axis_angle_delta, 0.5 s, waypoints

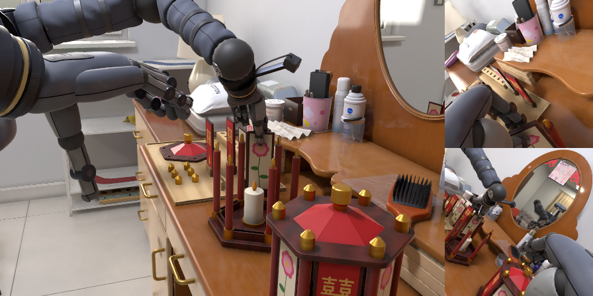R 401 -330 322, 34 37 -86, 58 64 50, 96, tips 15 -12 123, 21 106 124, 4 106 125, -13 107 122, -28 104 102. L 614 124 184, 20 4 -98, -19 -98 -8, 1, tips 14 -37 124, 23 -53 126, 6 -54 125, -10 -43 56, -22 -42 51. Base. Camera 464 -749 462, 7 94 -32, 100 -7 1

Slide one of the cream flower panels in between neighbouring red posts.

right position: 0.0 0.1 0.0; rotation: -0.39 0.77 -0.51 0.5; thumb: 0.0 0.0 0.0
left position: -0.2 -0.2 -0.6; gripper: 0.0; thumb: 0.3 -1.6 -0.6; index: -0.2 0.9 -0.3; middle: -0.1 0.7 -0.3; ring: 0.0 0.1 0.0; little: 0.0 0.0 0.0
base: 0.0 0.0 0.0
